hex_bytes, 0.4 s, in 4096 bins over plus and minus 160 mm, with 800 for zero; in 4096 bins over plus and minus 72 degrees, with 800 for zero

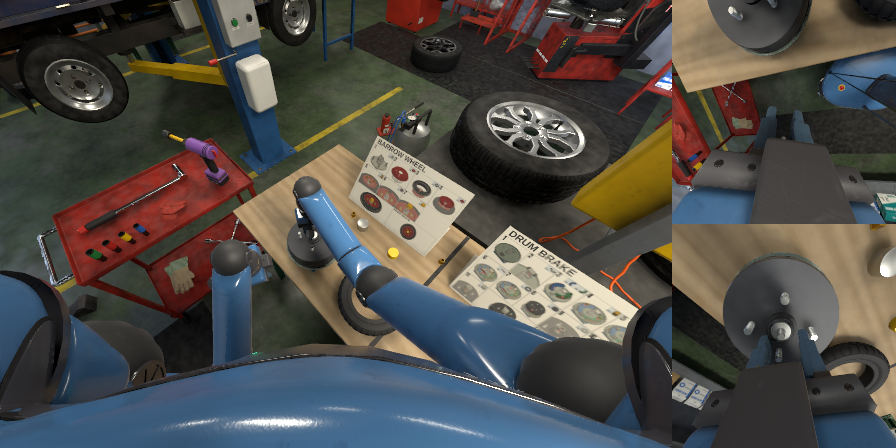R -79 740 435, 0 100 0, 97 0 24, 40. L -209 673 262, 2 97 25, 33 23 -91, 23. Base. Camera 892, 0 85 53, 100 0 0

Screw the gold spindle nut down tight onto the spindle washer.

56AA7F77980E84C79A841800800800800800800C12800800800
